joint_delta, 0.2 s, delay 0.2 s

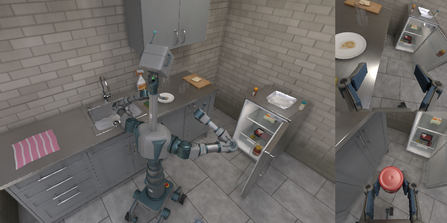R joints 81 50 -47 138 -122 103 63, 481 -189 336, 75 8 -66, 11 -99 1, 42. L joints 72 64 -30 139 -112 79 57, 470 212 393, 80 -35 -48, -28 -94 20, 96. Torso joints 279. Base. Camera -697 -550 1331, 67 41 -62, 52 -85 0

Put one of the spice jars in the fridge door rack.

R502498500501500503502490 L498503502502501498501500 B533458368
